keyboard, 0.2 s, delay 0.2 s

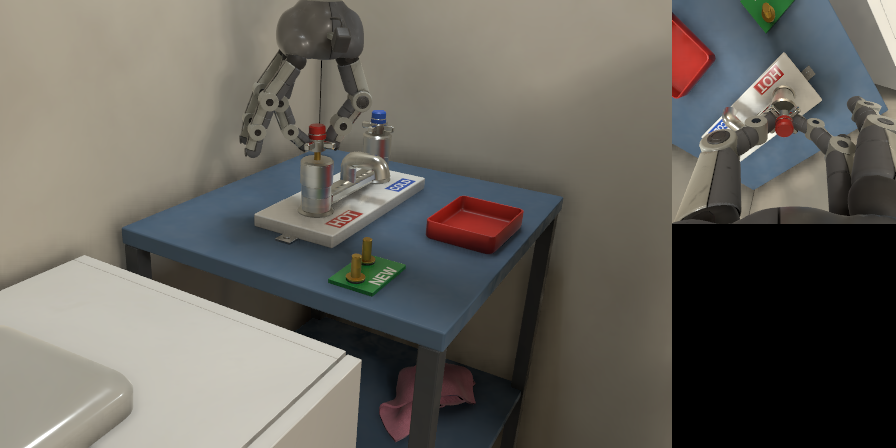R -15 236 887, 0 100 0, -97 0 -24, 17, tips 0 -21 175, 30 92 178, 0 19 178, -30 92 178. Base. Camera 369, 2 38 92, 100 -4 0

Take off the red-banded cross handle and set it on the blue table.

> d1 r6 x15 thumb 0 -6 3 index 0 1 1 middle 0 8 4 ring 0 1 1
